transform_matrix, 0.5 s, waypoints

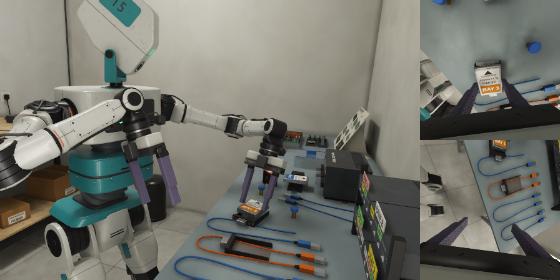R 417 -138 150, 33 9 -94, 94 -16 31, 128. L 506 207 50, -6 -34 -94, 100 4 -8, 69. Base. Camera 968 -674 478, -58 78 -22, 80 60 4
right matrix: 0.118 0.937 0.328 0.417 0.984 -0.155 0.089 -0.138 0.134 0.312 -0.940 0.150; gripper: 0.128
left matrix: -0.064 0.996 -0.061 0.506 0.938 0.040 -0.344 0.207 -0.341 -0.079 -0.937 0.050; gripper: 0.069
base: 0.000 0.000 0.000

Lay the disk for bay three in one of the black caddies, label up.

right matrix: 0.118 0.937 0.328 0.417 0.984 -0.155 0.089 -0.139 0.134 0.312 -0.940 0.150
left matrix: -0.060 0.997 -0.052 0.508 0.939 0.039 -0.342 0.204 -0.339 -0.069 -0.938 0.041; gripper: 0.059
